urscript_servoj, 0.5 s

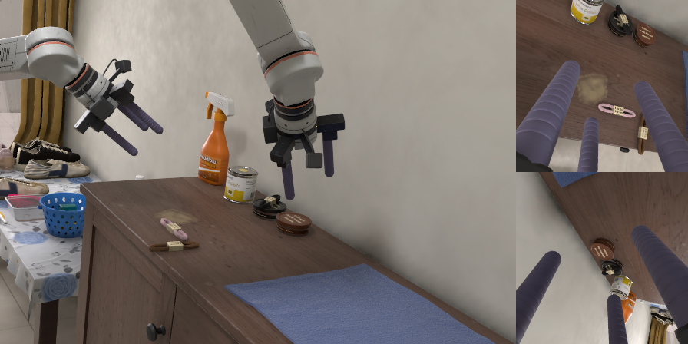R joints 143 13 6 98 21 -20 46, 735 -210 990, 48 27 -84, -73 -41 -55, 82. L joints 54 52 118 137 -4 99 77, 586 120 972, 78 -13 -61, 29 -80 53, 64. Torso joints 714. Camera 6 -1045 1304, 58 77 -28, 81 -56 15
servoj([2.4976, 0.2269, 0.1052, 1.7191, 0.3582, -0.3520, 0.8017]) # right
rq_move(74) # right
servoj([0.9398, 0.9103, 2.0599, 2.3946, -0.0755, 1.7227, 1.3512]) # left
rq_move(114) # left
set_torso([0.714])

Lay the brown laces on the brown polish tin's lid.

servoj([2.5517, 0.3557, 0.0230, 1.7336, 0.3203, -0.4238, 0.7356]) # right
rq_move(73) # right
servoj([1.0114, 0.6086, 1.9451, 2.3022, -0.2777, 2.1439, 1.5659]) # left
rq_move(156) # left
